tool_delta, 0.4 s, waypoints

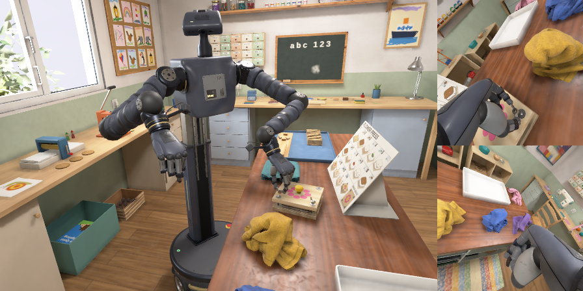R -126 335 681, 0 100 0, 57 0 -82, 0, tips 21 44 80, 17 48 125, 6 43 74, -10 40 66, -22 39 60. L 219 536 962, -1 100 0, -57 0 82, 17, tips 16 -24 124, 15 -68 125, 7 -45 65, -10 -42 57, -22 -41 52. Base. Camera 629, -2 34 94, 100 5 0

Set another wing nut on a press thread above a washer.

R500500500500500498500t500500500i500500500m500500500r500499501l500500500 L503503512500501499486t499492499i501507499m500500500r500500500l501500501 B500500499
